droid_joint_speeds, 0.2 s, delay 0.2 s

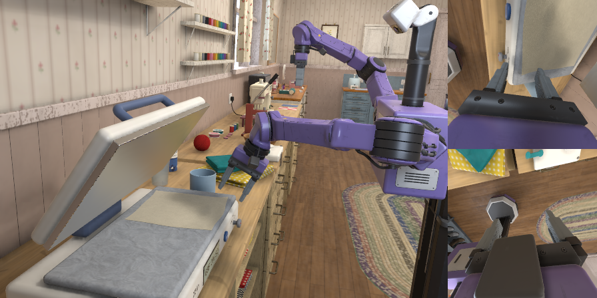R joints 170 56 37 86 64 148 138, 420 -408 390, 0 0 -100, 0 -100 0, 94. L joints 127 70 54 114 -74 -76 -27, 544 315 132, 43 -2 -90, 90 -3 43, 56. Torso joints 670. Camera 336 1329 505, 22 -95 -24, -97 -24 4

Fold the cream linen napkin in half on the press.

[-0.01, -0.01, 0.01, 0.00, 0.01, 0.00, 0.01, 0.00, 0.00, 0.00, -0.01, -0.02, 0.00, 0.01, -0.02, 0.40, 0.000]
